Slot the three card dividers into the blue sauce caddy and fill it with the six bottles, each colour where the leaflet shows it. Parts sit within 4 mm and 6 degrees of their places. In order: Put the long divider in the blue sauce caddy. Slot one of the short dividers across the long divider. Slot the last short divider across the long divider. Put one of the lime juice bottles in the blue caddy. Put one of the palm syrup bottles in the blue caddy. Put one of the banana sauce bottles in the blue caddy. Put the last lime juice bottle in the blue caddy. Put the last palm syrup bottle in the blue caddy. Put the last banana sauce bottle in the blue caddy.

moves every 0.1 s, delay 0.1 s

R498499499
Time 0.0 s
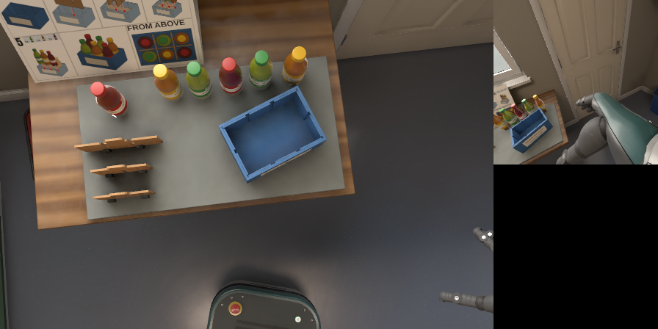C584 R588694228436566538553503585096t515488623i521606624m504606625r487607622l472604602e633725143

Rm500498500
Ri498500500m500481499r500489501l500498501
Ri496500500m500456485r500458494l502476507
Ri495500500m502446462r502437467l506446496
Rm502461457r503451448l507440468
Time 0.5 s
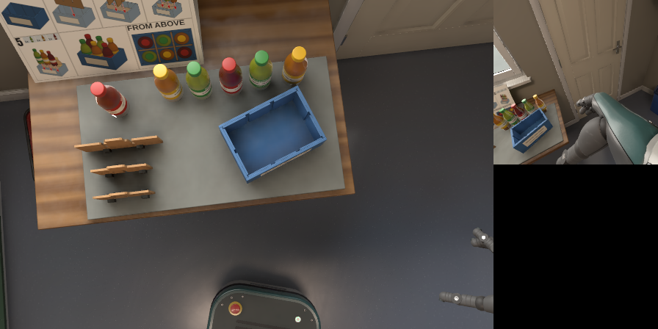C584 R588694228435566538553503585085t515488623i518605624m504570616r487575619l473587608e633725143

Ri498500500m502484471l505464455
Rl501490466
Rm500499494l500501485
Rm500500495r500500498l500501496
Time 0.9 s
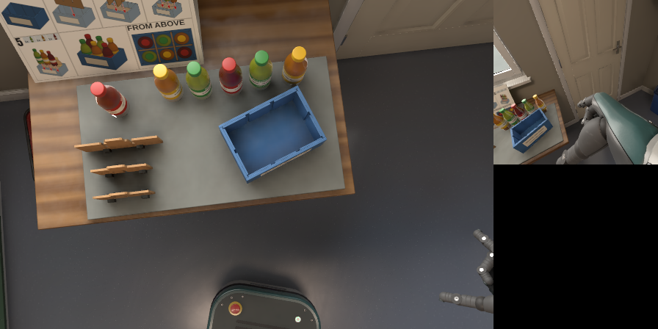C584 R588694228435566538553503585071t515488623i515605624m506544579r490539571l479538564e633725143

Rr500501496l500501497 B500504500
Rr500501496 B500515500
Rr500500498 B500531500
Rr500500499 B500545500
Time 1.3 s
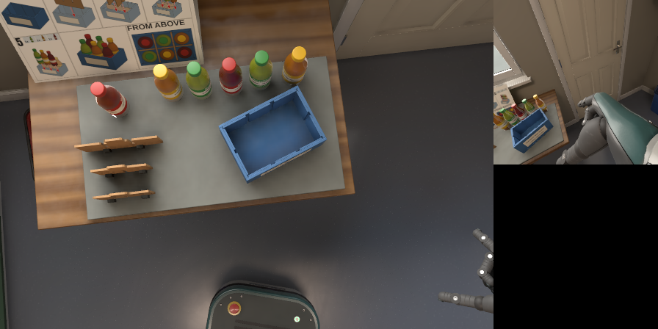C584 R585694229435566538553503585072t515488623i515606624m506544574r490540567l478539560e628725144

B500555501
B500560501
B500560500
B500554500
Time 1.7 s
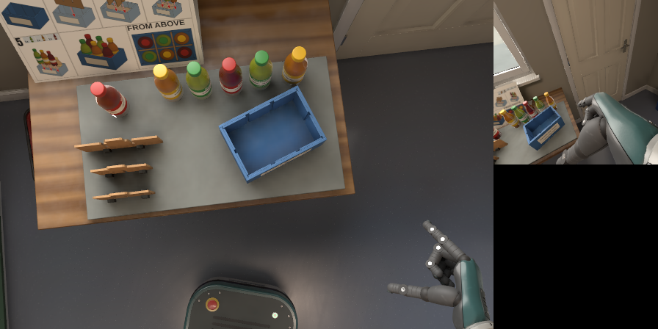C584 R560694233436567538552503585072t515488623i515606624m506544574r490540566l478539559e604725149

R502500499 B500545500
B500533501
B500518500
hold
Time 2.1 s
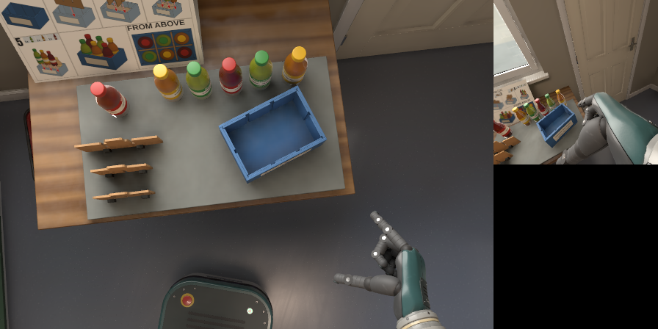C584 R543694236436567538552503585072t515488623i515606624m506544574r490540566l478539559e588726151

hold
hold
hold
hold
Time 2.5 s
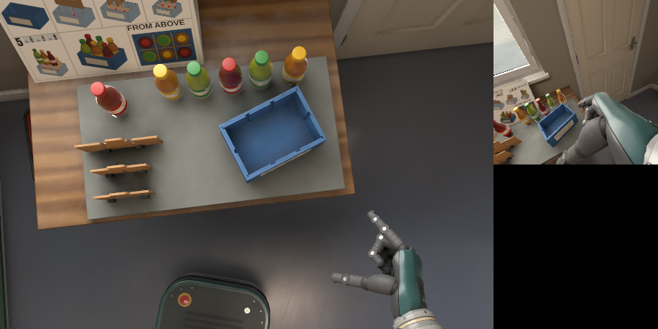C584 R544694236435566538553503585072t515488623i515606624m506544574r490540566l478539559e589725151

hold
hold
hold
hold
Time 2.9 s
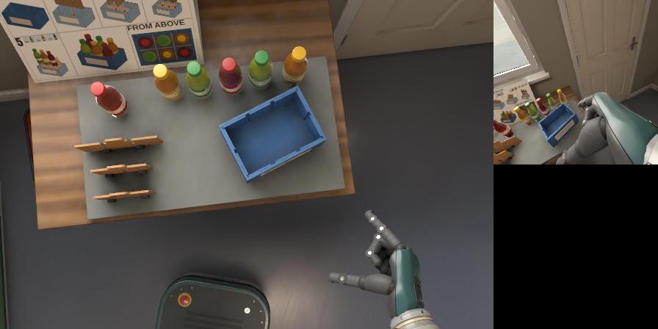C584 R543694236435566538552503585072t515488623i515606624m506544574r490540566l478539559e589725151

R496499500500500501500
R492499501500499504500
R487498503499497509500
R481497504498496515500
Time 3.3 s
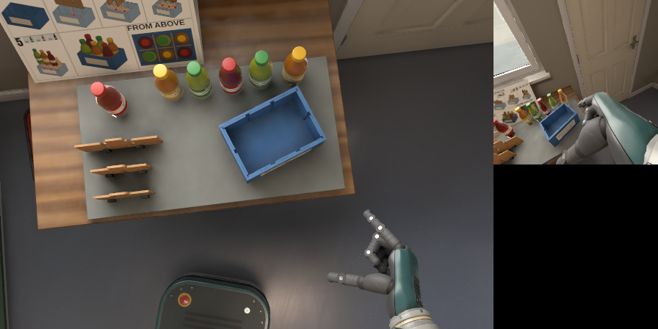C584 R541694236432564537551505586072t515488623i515606624m506544574r490540566l478539559e588726152

R474495506497495521500e496506508
R469492506495494526500e496506509
R465488506492493531500e496507512
R462485506489492535500e494509515
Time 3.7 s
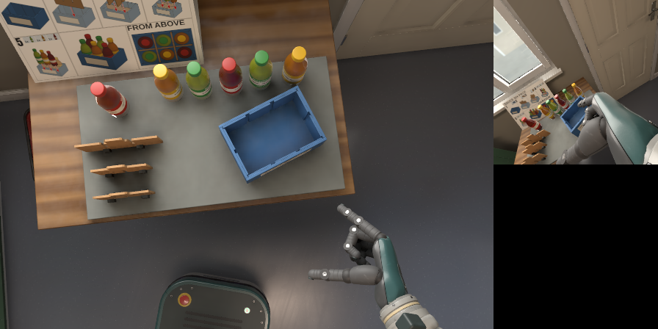C584 R530690238413540527539526588072t515488623i515606624m506544574r490540566l478539559e587728157

R460481507486490540500e493509517
R461476507481489544500e492510519
R463472508476488547500e491509522
R466469511470487548500e490508524
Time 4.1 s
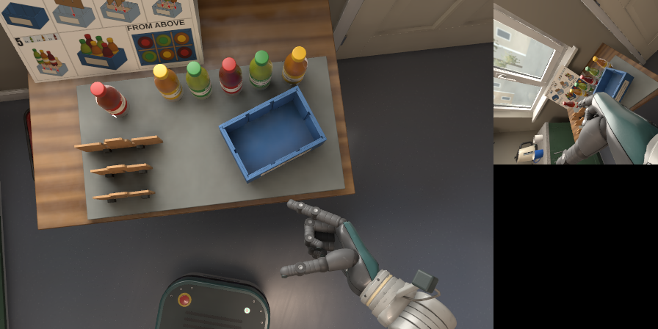C584 R513679241401488509500560580072t515488623i515606624m506544574r490540566l478539559e584731165

R470469515464485550500e489506526
R474470520458483550500e489505526
R476474527452481549500e487503529
R477480535446479547500e486501531
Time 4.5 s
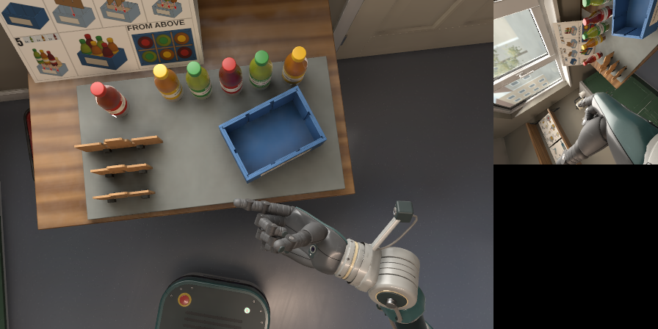C584 R503664248430430513436570533072t515488623i515606624m506544574r490540566l478539559e580733177

R475490543441477545500e485499532
R471501548438476542500e485496533
R466511551436475539500e484494533
R461521551434476536500e482492533
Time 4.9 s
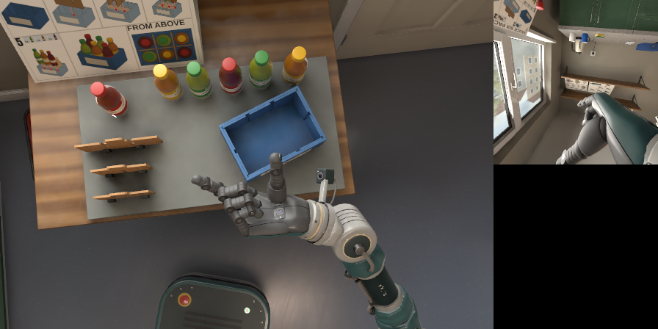C584 R493661268464430562408514463072t515488623i515606624m506544574r490540566l478539559e573731191

R457529548434477533500e481490532
R453535543435479531500e481487531
R451538536436482529500e480486530
R450541529438485526500e480485528
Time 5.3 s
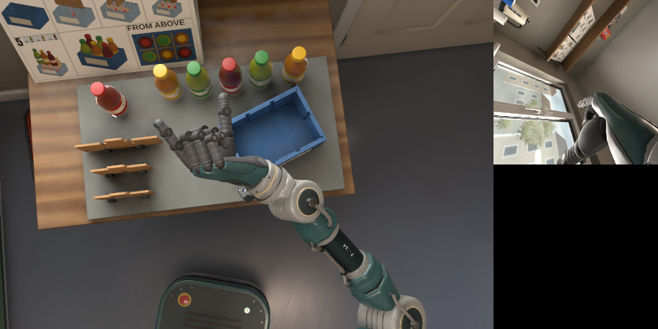C584 R474675290457491590436433462072t515488623i515606624m506544574r490540566l478539559e565726205

R451542522440488523500e479483527
R453541515442492521500e479482525
R455541509445495518500e480481523
R459539504449498515500e480481521
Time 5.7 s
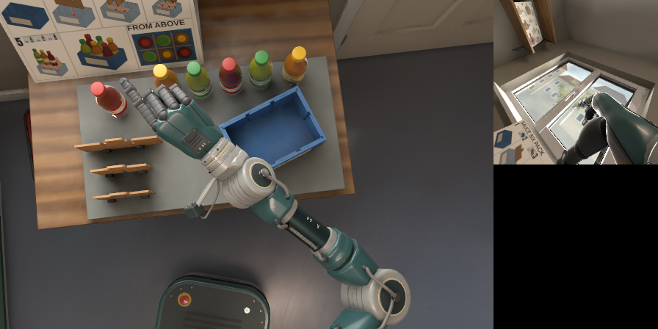C584 R453695298437544563464410526072t515488623i515606624m506544574r490540566l478539559e556719215

R464537500452501512500e480480519
R468535497456504510500e482481516
R473533495460506508500e482481515
R478530494465507505500e483483513
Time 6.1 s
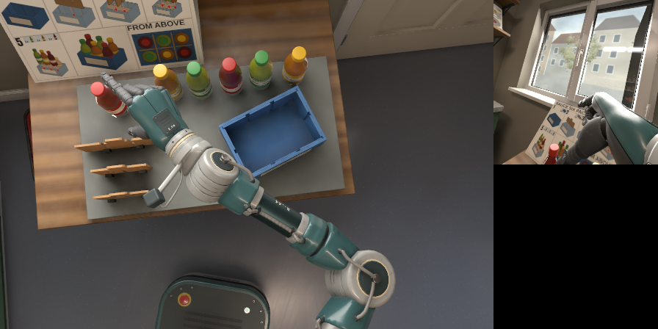C584 R438712296428564526478443579072t515488623i515606624m506544574r490540566l478539559e547712222

R482526493469507503500e484485511
R485523493473508502500e486486509
R489519493478508501500e489487507
R492515494483507500500e490489506
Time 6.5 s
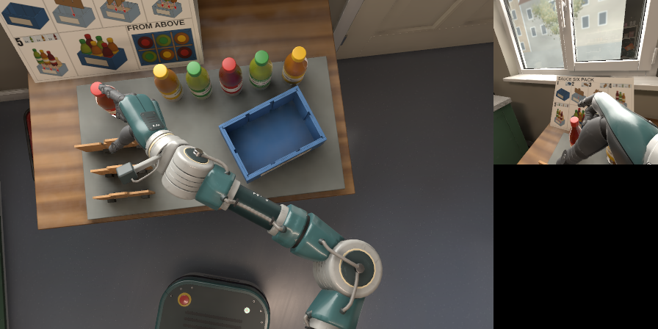C584 R431723293426567505490482598072t515488623i515606624m506544574r490540566l478539559e542706226

R494512495487505500500e493492504
R496508496491504500500e495494503
R497504497
hold
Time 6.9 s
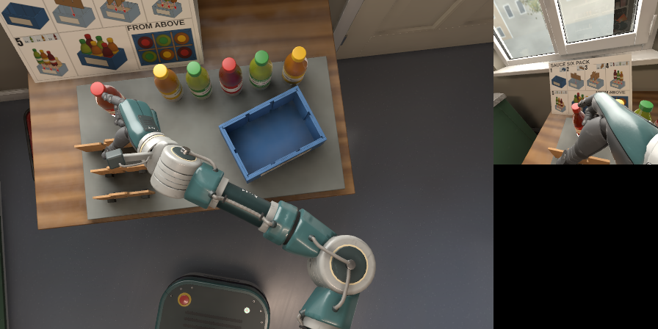C584 R430728291426567498497500600072t515488623i515606624m506544574r490540566l478539559e540704227

hold
R499499499500500500500
hold
R499503499t500503501i500497501
R499515498500500499500t500509502i500492502
R498529498t500511501i500489501
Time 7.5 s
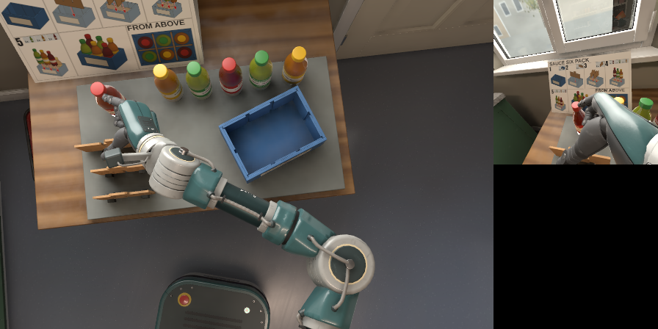C584 R430729291426567498497500600069t515489624i515604624m506544574r490540566l478539559e540705227

R498541498t500512500i500487500
R499545498t500510500i500489500e497522496
R500538498499500500500t500511500i500488500e498518496
R500525499t500513500i500487500
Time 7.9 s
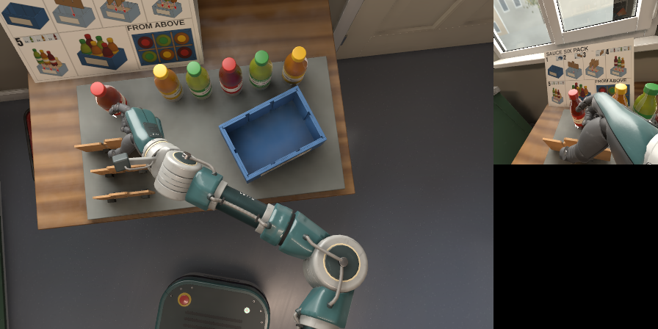C584 R429746291426568498497500600046t515504625i515587625m506544574r490540566l478539559e539714226

R499513499t500511500i500488500
Rt500510500i500488500
R499500499t500509500i500488500
Rt500509500i500495500
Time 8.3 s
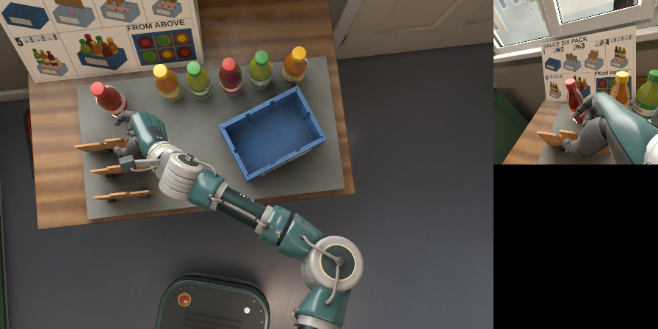C584 R429750291426567497497501600024t515518625i515571626m506543574r490540566l478539559e538716225

Ri500498500
Rt501507498i501490498m500500499r500500499l501500499
Rt500502500i500497500m500500501r500501500l501500500
Rt500504499i500497499m500500501
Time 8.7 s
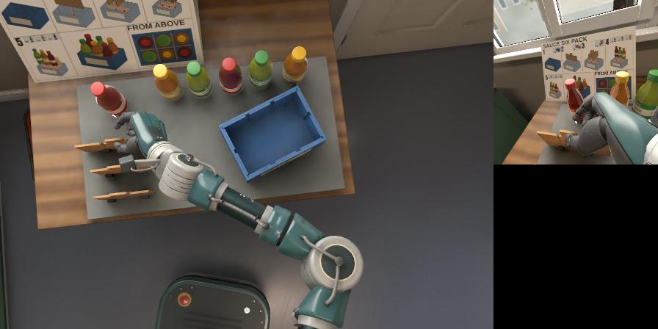C584 R429750291426567497497501600010t516528624i516562625m506543574r490540566l479539559e538716225

Rt500512497i501492497m500500498r500500498l500500499
Rt499501500i499500500m500500499r500499500l500500501
Rt500503499i500496499m500500499r500500499l500500499
R499500498t500494502i499507502m500500501r500500501l500500501
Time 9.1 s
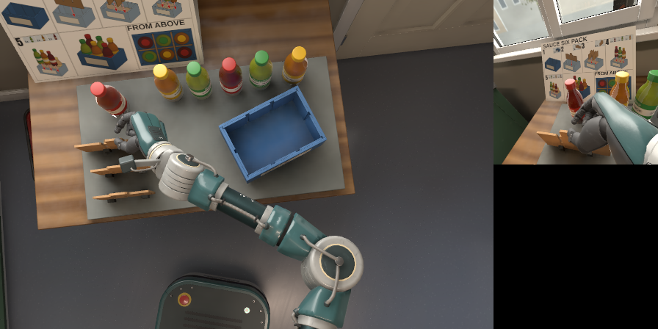C584 R429750291426568497497501600003t515533623i516560624m506543573r490540565l479539559e538716225

Rt500496501m500500501
hold
hold
R493507496501499500500
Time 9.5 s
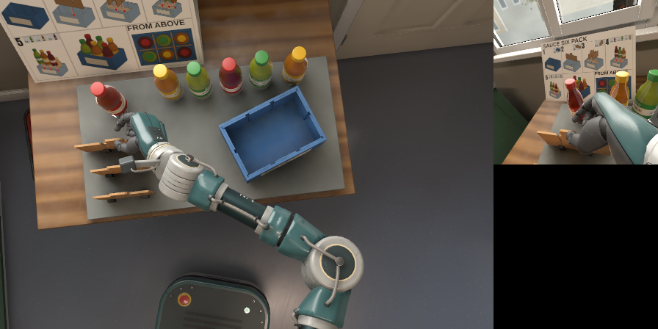C584 R429750291426568497497501600010t515529624i516564625m506543574r490540566l479539560e538716225

R489514493t500503500i500498500
R490518494501499501500t500505500i500496500
R493516496i500496500
R496510497t500504500i500495500
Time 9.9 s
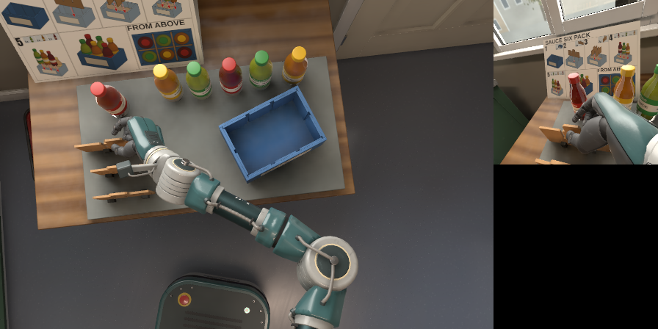C584 R426756289426567497496500600005t515532624i516562625m506543574r490540566l479539560e536722224

R498503498t500503500i501495500
Rt500503500i501495500
Rt500503500i501495500
Rt500503500i500495500
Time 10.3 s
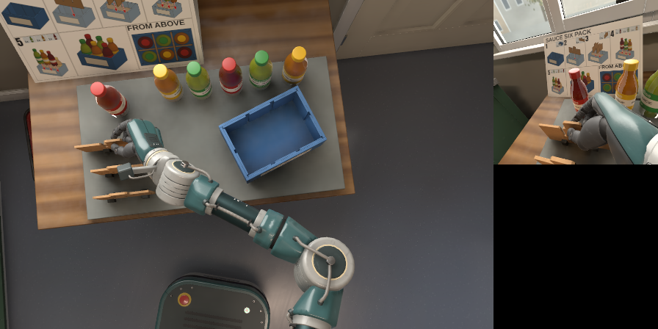C584 R426758289425567497496499600000t515536624i517556626m506543574r490540566l479539560e536723224

Rt499504500i500495499
Rt500502499i500497498
Rt500505498i501495498m500500497r500500498l500500498
Rr500500497
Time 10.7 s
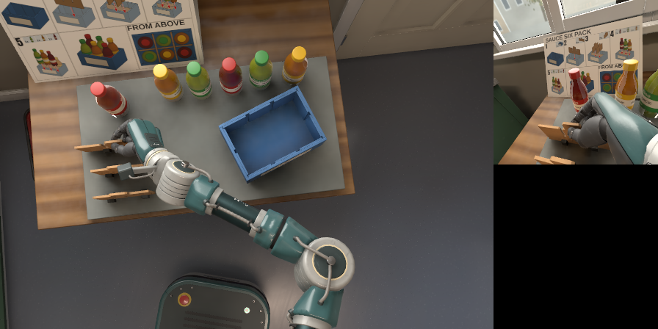C584 R426757289425567497496500600000t515537624i516554625m506543574r490540566l479539560e536723224

Rt501505498i501494498m500500497l501500497
Rm500500497r500500497
R499498499m500500497r500500497l500500498
R499487499
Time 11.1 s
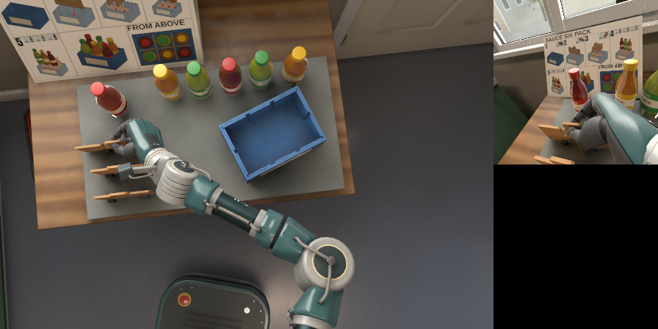C584 R426757289426567497496500600000t515537624i516553625m506544569r490540562l479539556e536723224

R500474500i501495499m500500497r500501498l500501498e503480506
R506460500500499500500e510471506
R516454501500498499500
R530456501500495499500r499501499
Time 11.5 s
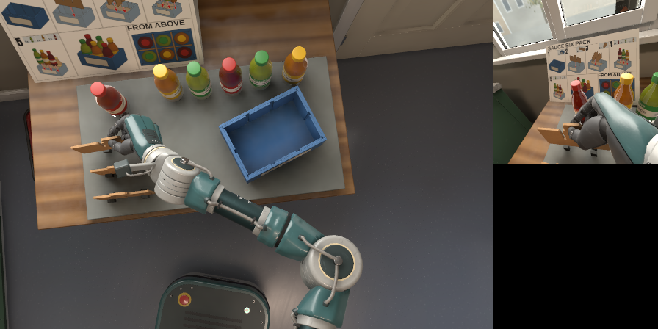C584 R429743289426567496495500600000t515537624i517553626m506544566r491541560l479540554e540713226

R541463502500493499500
R549472502500492499500
R553480502500492499500
R555486501500493499500
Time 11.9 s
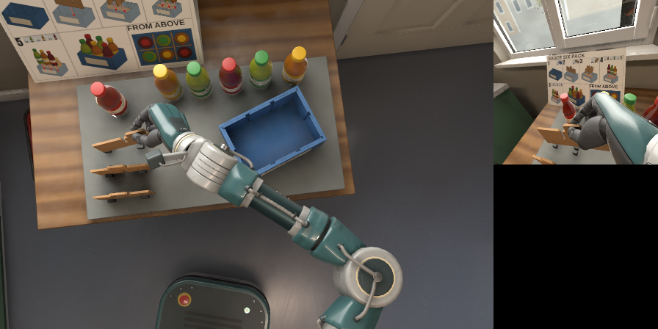C584 R449731290428568489484499599000t515537624i517553626m506544566r490541559l479540554e555702220

R556490501500493499500e530500479
R556495501499493499500e526505479
R556497502500494499500e522509480
R556499501500493499500e518510482
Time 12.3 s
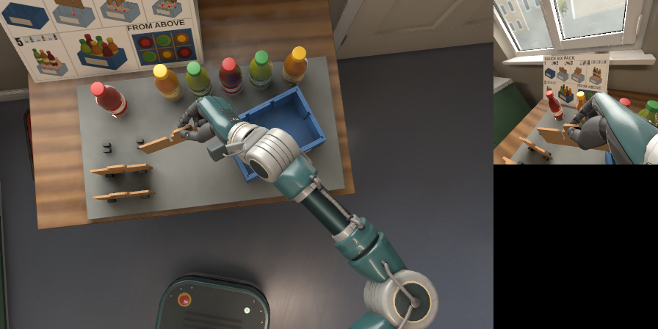C584 R474728291430569483476500597000t515537624i517553626m506544566r490541559l479540554e566704211

R556500501500492499500e513507487
R556501502500491499500
R554502502500491499500
R550503501500494499500
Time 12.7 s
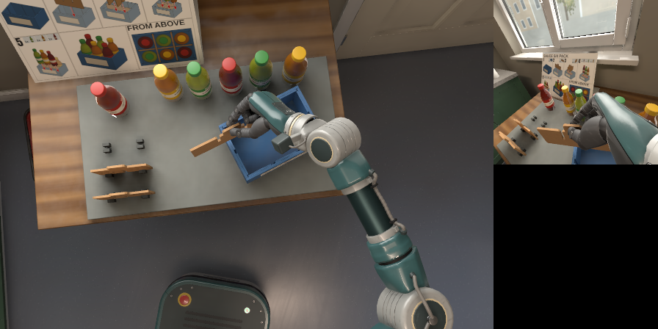C584 R498729292433570475465500593000t515537624i517553626m506544566r490541559l479540554e571707206

R543502500500496499500
R531502499
R518502499500499499500
R507500500
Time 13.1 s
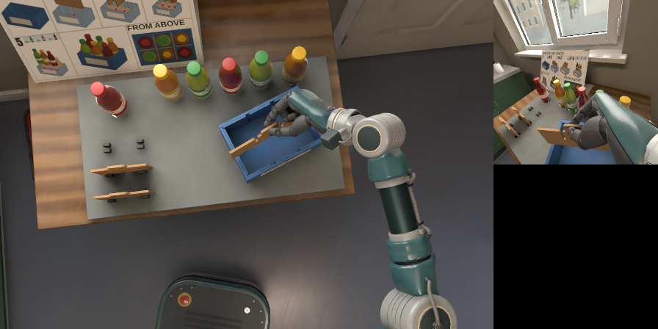C584 R513730293435571473461500592000t515537624i517553626m506544566r490541559l479540554e573707204

R501499500
hold
hold
hold
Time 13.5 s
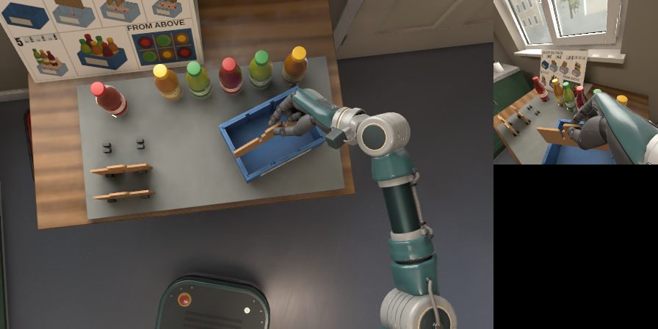C584 R513730293435571472461500592000t515537624i517553626m506544566r490541559l479540554e573707204

hold
hold
R498499500501501499500
R498499501503503498500
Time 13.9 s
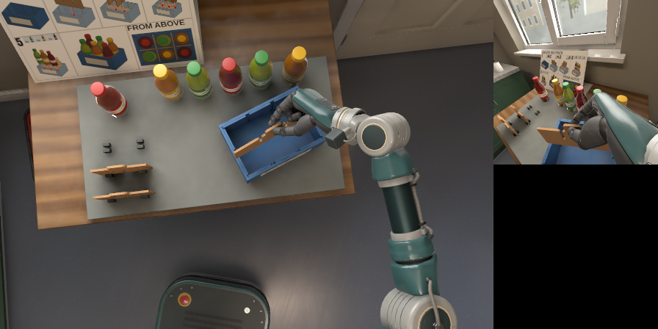C584 R513730293435571473461500592000t515537624i517553626m506544566r490541559l479540554e573707204

R499500502504504497500
R498500502503504497500
R498502501
R499504500
